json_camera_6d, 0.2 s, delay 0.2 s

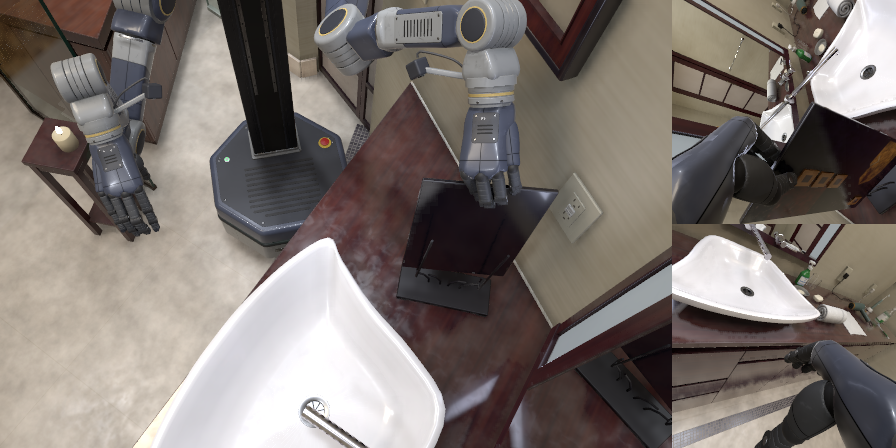R -345 -44 970, 9 48 87, 27 83 -49, 96, tips 15 -12 123, 21 106 124, 4 106 125, -13 107 122, -28 104 102. L 220 -45 782, 32 59 74, 30 -80 52, 1, tips 15 -37 124, 16 -54 126, 4 -53 125, -12 -52 120, -26 -49 108. Camera 1873, 0 -44 -90
{"right": {"position": [-0.345, -0.044, 0.970], "rotation": [0.958, -0.281, 0.053, 0.270, 0.829, -0.489], "gripper": 0.096, "thumb": [0.015, -0.012, 0.123], "index": [0.021, 0.106, 0.124], "middle": [0.004, 0.106, 0.125], "ring": [-0.013, 0.107, 0.122], "little": [-0.028, 0.104, 0.102]}, "left": {"position": [0.220, -0.045, 0.782], "rotation": [-0.897, -0.054, 0.439, 0.301, -0.802, 0.515], "gripper": 0.001, "thumb": [0.015, -0.037, 0.124], "index": [0.016, -0.054, 0.126], "middle": [0.004, -0.053, 0.125], "ring": [-0.012, -0.052, 0.120], "little": [-0.026, -0.049, 0.108]}}

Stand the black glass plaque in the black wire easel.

{"right": {"position": [-0.346, -0.045, 0.970], "rotation": [0.958, -0.281, 0.053, 0.270, 0.828, -0.491], "gripper": 0.096, "thumb": [0.015, -0.012, 0.123], "index": [0.021, 0.106, 0.124], "middle": [0.004, 0.106, 0.125], "ring": [-0.013, 0.107, 0.122], "little": [-0.028, 0.104, 0.102]}, "left": {"position": [0.218, -0.029, 0.769], "rotation": [-0.899, -0.035, 0.436, 0.310, -0.754, 0.580], "gripper": 0.000, "thumb": [0.013, -0.064, 0.111], "index": [0.020, -0.035, 0.118], "middle": [0.004, -0.049, 0.123], "ring": [-0.012, -0.052, 0.120], "little": [-0.027, -0.050, 0.108]}}
